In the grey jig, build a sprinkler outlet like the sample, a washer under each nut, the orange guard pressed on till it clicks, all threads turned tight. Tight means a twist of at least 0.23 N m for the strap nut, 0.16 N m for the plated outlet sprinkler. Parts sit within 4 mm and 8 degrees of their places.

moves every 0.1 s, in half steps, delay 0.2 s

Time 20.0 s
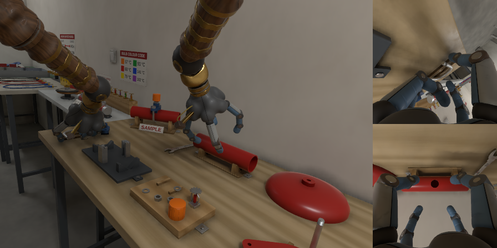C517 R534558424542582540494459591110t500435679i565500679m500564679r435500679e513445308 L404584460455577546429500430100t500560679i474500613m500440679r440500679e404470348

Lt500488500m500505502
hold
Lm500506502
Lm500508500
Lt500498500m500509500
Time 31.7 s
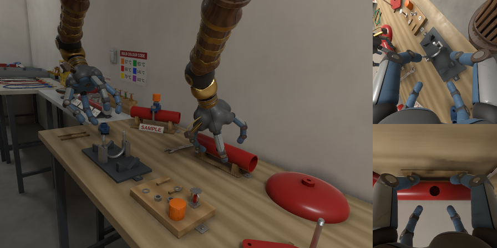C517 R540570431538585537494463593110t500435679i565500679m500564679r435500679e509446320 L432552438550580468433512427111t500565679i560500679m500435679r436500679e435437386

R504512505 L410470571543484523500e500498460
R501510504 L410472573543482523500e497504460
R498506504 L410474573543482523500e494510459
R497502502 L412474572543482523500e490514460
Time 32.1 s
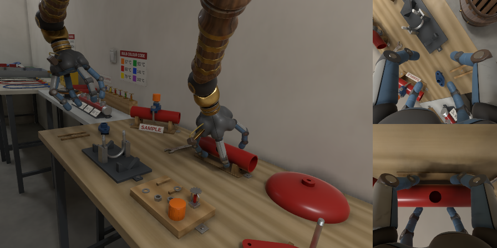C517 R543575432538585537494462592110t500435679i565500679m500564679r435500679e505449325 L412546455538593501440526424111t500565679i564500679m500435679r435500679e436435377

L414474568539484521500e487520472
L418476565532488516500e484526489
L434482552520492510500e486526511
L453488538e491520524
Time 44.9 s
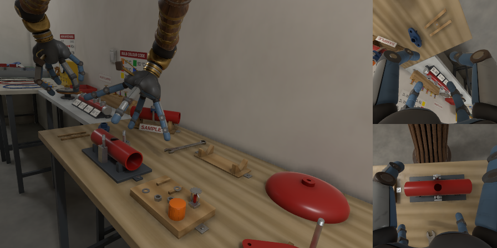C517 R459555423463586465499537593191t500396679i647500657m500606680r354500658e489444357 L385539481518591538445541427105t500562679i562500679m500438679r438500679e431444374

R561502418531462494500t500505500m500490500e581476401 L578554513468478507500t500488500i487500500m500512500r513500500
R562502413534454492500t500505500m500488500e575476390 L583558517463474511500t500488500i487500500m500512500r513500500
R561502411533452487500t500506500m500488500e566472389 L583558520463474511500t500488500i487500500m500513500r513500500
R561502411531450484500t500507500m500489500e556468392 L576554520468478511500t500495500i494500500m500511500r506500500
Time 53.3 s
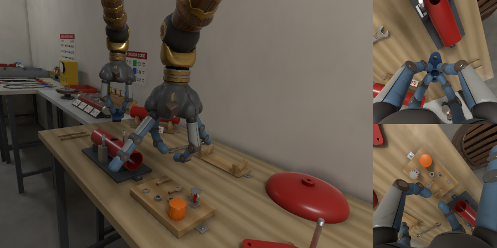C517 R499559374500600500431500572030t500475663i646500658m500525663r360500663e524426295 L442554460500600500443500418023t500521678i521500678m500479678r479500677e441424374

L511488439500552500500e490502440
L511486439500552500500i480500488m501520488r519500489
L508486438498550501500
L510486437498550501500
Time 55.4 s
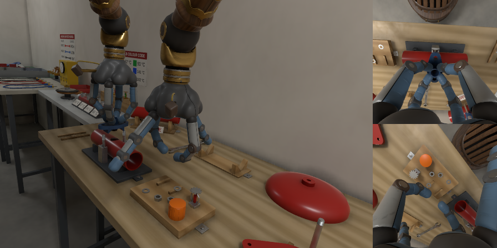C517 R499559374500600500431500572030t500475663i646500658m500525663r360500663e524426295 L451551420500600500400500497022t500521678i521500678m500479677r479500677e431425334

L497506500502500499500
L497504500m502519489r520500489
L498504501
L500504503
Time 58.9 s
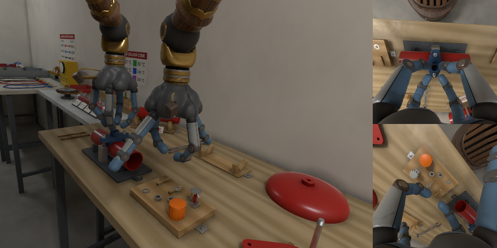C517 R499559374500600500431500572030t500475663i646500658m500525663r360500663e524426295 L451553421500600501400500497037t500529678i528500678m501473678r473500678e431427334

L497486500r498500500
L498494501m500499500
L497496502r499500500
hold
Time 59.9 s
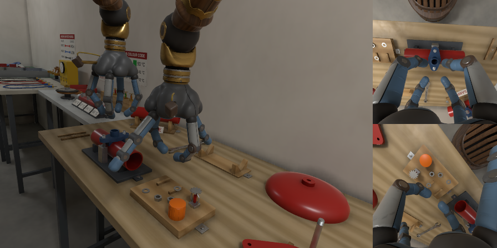C517 R499559374500600500431500572029t500476663i646500658m500525663r360500663e524426295 L451545421500600501400500497056t500538679i538500678m500463679r463500678e432422333

R509520506502550499500t500504498i497500502m500494497r499500499 L424490562510500493500t500517500i518500500m500482500r482500500e500522520
R506516501502556499500t500498502i503500498m500503503r497500497 L413490571514500492500t500514500i515500500m500484500r484500500e492536516
R506516501502554499500t500501500i501500500m500498500r499500500 L407490573517500492500i510500500e486544515
R508522504500536500500t500498502i502500499m500503503r499500499 L407490573520500493500t500504500e482550516
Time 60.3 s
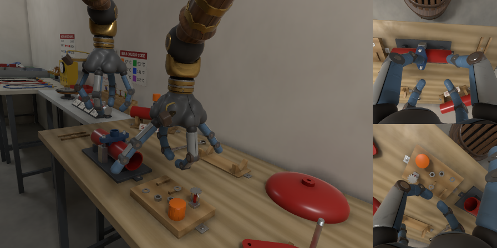C517 R502564376500600500451500587021t500479661i644500659m500520660r356500659e521433293 L439544432502600504400502498091t500556679i555500679m500446679r445500679e432425336

R511528504 L408490575520500493500e477556520
R508524504 L408490575518500491500e475560524
R502514503500500497500 L410490576520500490500e473564531
R498506501 L408492575520500490500e470566533
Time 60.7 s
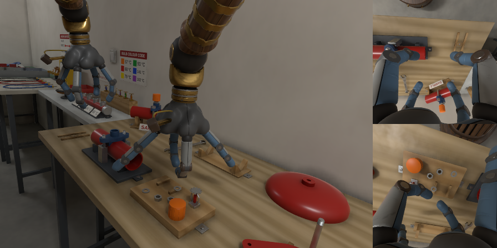C517 R504570376500600500476500597023t500479662i645500658m500521662r355500658e517440292 L419542449508598518400508499109t500564679i564500679m500436679r436500678e428437340

R497502500 L409490572518500491500e466566538
L412490569517500492500e467562545
L417492566515498494500e469558551
L434494552e475546547
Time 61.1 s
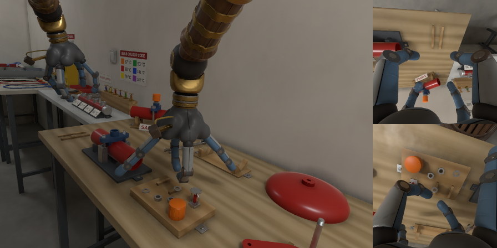C517 R505572376501600500477500597024t500478663i645500659m500522663r354500658e517441292 L400539466515594531401516501110t500565679i564500679m500435679r435500678e421452347

L453494538503500498500e483530541
L471496525
L482498513
L491498504
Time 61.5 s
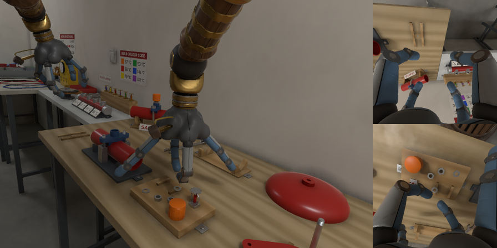C517 R505572376501600500476500597024t500478663i645500659m500522663r354500658e517441292 L386538478518591538402519501110t500565679i564500679m500435679r435500678e415462358

L494498502
L494500502
hold
hold
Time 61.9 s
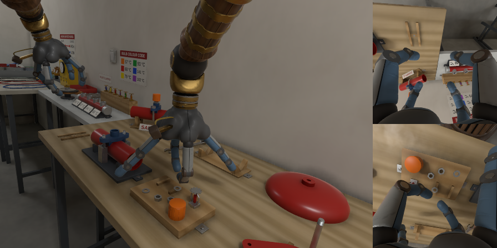C517 R505572376501600500476500597024t500478663i645500659m500522663r354500658e517441292 L384537480518591538402519501110t500565679i564500679m500435679r435500678e414463360

hold
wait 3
R498498497 L498500497
hold
hold
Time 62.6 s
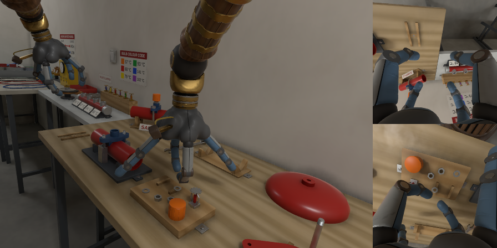C517 R505572376501600500476500597024t500478663i645500659m500522663r354500658e517441292 L384537480518591538402519501110t500565679i564500679m500435679r435500678e414464360

hold
R497516500500510500500
R497532500500518500500
R496534498500512500500
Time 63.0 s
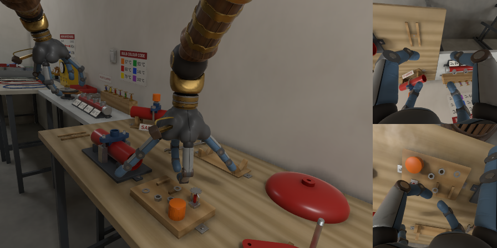C517 R505573376501600500477500597024t500478663i645500659m500522663r354500658e517441292 L384538480518591538402519501110t500565679i564500679m500435679r435500678e414463360

R499528498
R499522498500500500500
R497514500
R496508501
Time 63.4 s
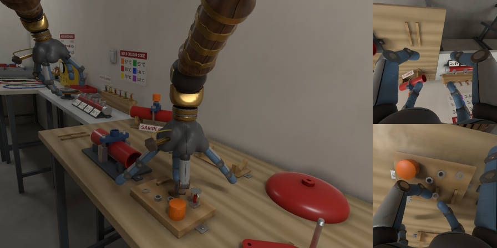C517 R505580376500600500485500599024t500478663i645500659m500522663r354500658e513447293 L384538480518591538402519501110t500565679i564500679m500435679r435500678e414463360

R496504501
R497500500
hold
hold
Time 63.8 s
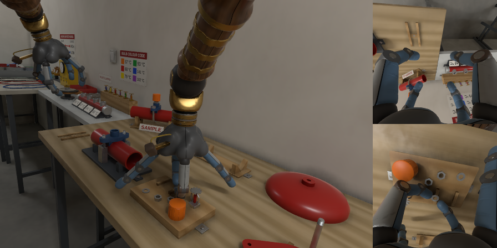C517 R505582376500600500485500599024t500478663i645500659m500522663r354500658e512448293 L384538480518591538402519501110t500565679i564500679m500435679r435500678e414463360

Rt500505500m500495500
hold
Rt500505500m500495500
Rt500500499i501500499m500498498r501500501
Rt500500498i497500503m500496496r507500506
Rt500500498i493500506r508500506
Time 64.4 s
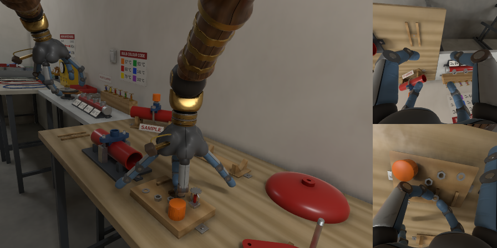C517 R505582376500600500485500599016t500483663i645500659m500519664r354500658e512448293 L384538480518591538402519501110t500565679i564500679m500435679r435500678e414463360

Rt500503499i492500507m499494496r508500506
Ri492500506m499496498r508500506
R497492500r508500505
R497480500t500498502i510500491m500503503r490500492
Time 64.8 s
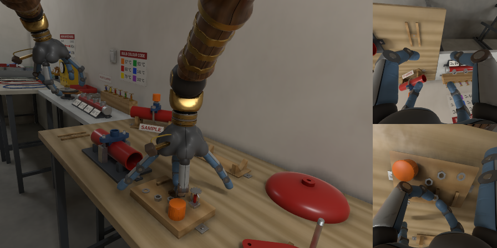C517 R505582376500600500485500599011t500484661i639500664m500515660r362500664e512448293 L384538480518591538402519501110t500565679i564500679m500435679r435500678e414463360

R497470500t500500501i509500493m500500501r490500493e513482500
R496466501t500498502i510500492m500503503r488500491
R496470501t500500501m500501502
R497478500r498500498
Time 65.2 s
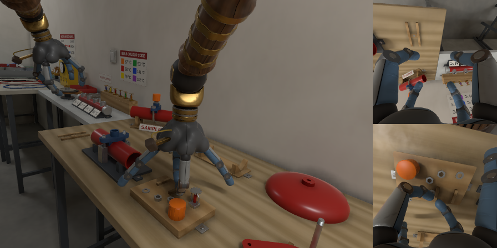C517 R505579376500600500485500599010t500484662i642500661m500514661r358500661e514446292 L384538480518591538402519501110t500565679i564500679m500435679r435500678e414463360

R497486500
R497492500
hold
hold
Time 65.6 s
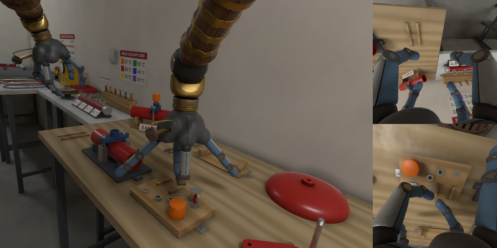C517 R505574376500600500485500599012t500484663i646500658m500516663r354500658e516443291 L384538480518591538402519501110t500565679i564500679m500435679r435500678e414464360

Rt500497500m500503500
R497498500500502500500t500494500m500506500
hold
R497496500500498500500
R497494500
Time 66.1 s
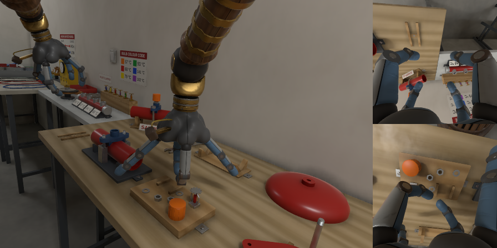C517 R505574376500600500486500599019t500480663i646500658m500519663r354500657e516443291 L384538480518591538402519501110t500565679i564500679m500435679r435500678e414464360

R498492501
R498492501
hold
hold
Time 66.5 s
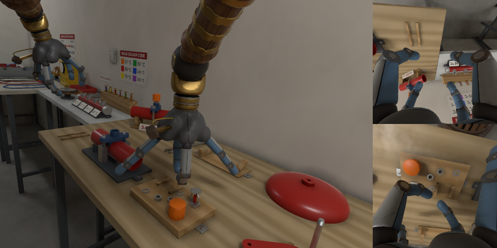C517 R505573376500600500484500599023t500478663i646500658m500521663r354500657e516443291 L384538480518591538402519501110t500565679i564500679m500435679r435500678e414464360

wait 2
R468498497500498500500
R441498495500494500500
R425502494499490498500e494510509
R422504494499488498500e494510515
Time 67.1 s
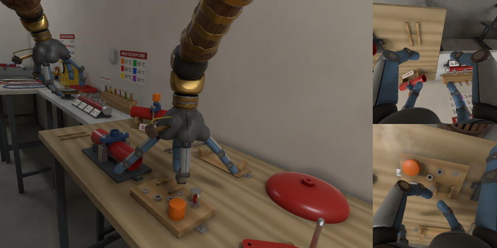C517 R503572376500600500484500599023t500478663i646500658m500521663r354500657e516443290 L384538480518591538402519501110t500565679i564500679m500435679r435500678e414464360

R436504496500492500500e491512512
R460504497
R478506497
R489504498
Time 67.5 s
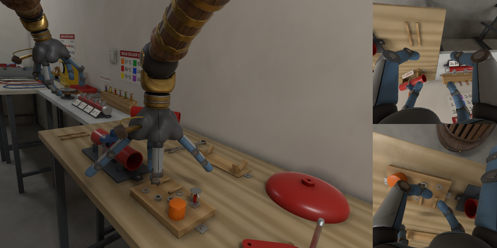C517 R488573374500600500477500597023t500478663i646500658m500521663r354500657e514445292 L384538480518591538402519501110t500565679i564500679m500435679r435500678e414463360

R494502499
hold
R496500501
R497500500
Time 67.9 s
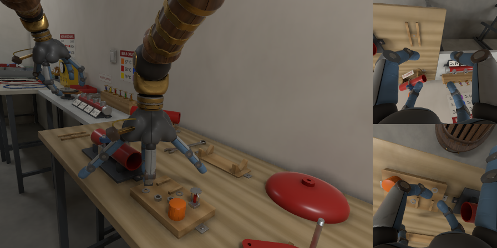C517 R485575374500600500477500597023t500478663i646500658m500521663r354500657e513447292 L384538480518591538402519501110t500565679i564500679m500435679r435500678e414463360

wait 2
R497498500
hold
R497502500
R497516500
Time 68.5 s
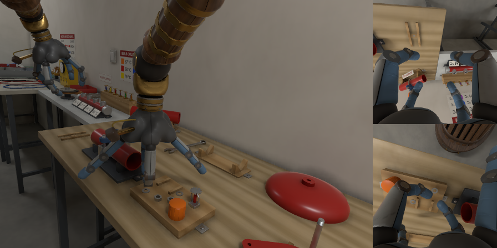C517 R485575374500600500477500597023t500478663i646500658m500521663r354500657e513447292 L384538480518591538402519501110t500565679i564500679m500435679r435500678e414463360

R497530500500498500500
R497532500
R498528501
R498520501
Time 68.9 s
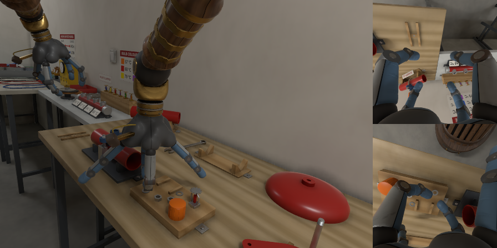C517 R485579374500600500476500597023t500478663i646500658m500521663r354500657e512449293 L384538480518591538402519501110t500565679i564500679m500435679r435500678e414463360

R497514500
R496508501
R497504500
hold
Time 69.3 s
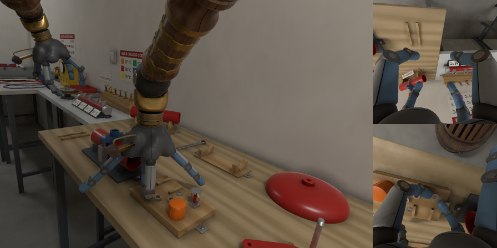C517 R485584374500600500476500597023t500478663i646500658m500521663r354500657e510452294 L384538480518591538402519501110t500565679i564500679m500435679r435500678e414463360

R497502500
hold
Rt500499501m500501501
Rt500502501m500498501
Rt500504501m500496501
hold
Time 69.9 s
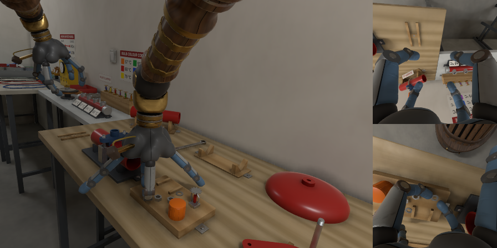C517 R485584374500600500476500597023t500479662i646500658m500521662r354500657e509452294 L384538480518591538402519501110t500565679i564500679m500435679r435500678e414463360

Rt500501500m500499500
Rt500502499i498500502m500496498r505500504
Rt500503498i493500506m500495497r507500506
Ri491500508r508500506
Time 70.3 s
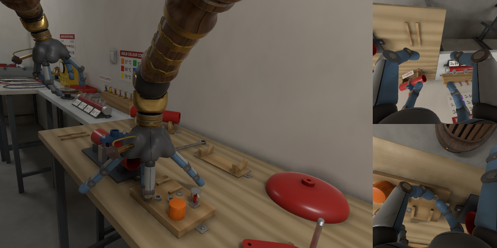C517 R485584374500600500476500597015t500483662i646500658m500517662r354500657e509452294 L384538480518591538402519501110t500565679i564500679m500435679r435500678e414463360

Ri491500507r508500506
R497498500i493500505r508500506
R497488500i496500503r508500505
R497476500r508500505
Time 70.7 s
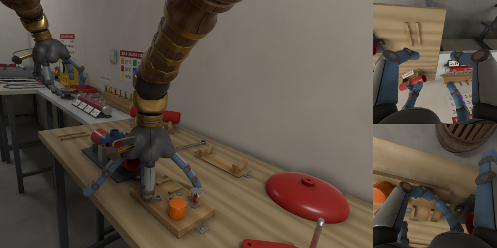C517 R485585374500600500476500597012t500484661i634500667m500516661r364500665e509452294 L384538480518591538402519501110t500565679i564500679m500435679r435500678e414463360

R497468500r508500505
R497466500i502500499r507500504e514480502
R497474500r507500504
R497484500
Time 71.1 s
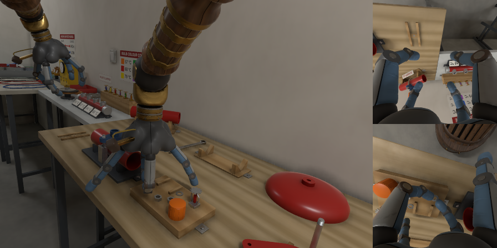C517 R485579374500600500476500597012t500484662i631500670m500516661r374500671e511450293 L384538480518591538402519501110t500565679i564500679m500435679r435500678e414463360

R497490500
hold
R497496500
hold
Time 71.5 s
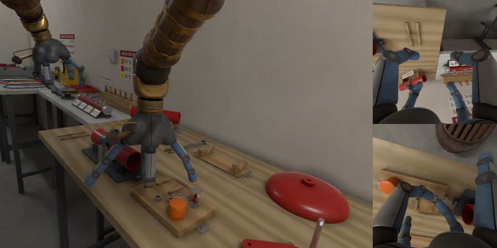C517 R485576374500600500476500597012t500484662i632500669m500516661r379500674e513447292 L384538480518591538402519501110t500565679i564500679m500435679r435500678e414463360

hold
hold
R488478517
R478458537
R464454562499500498500
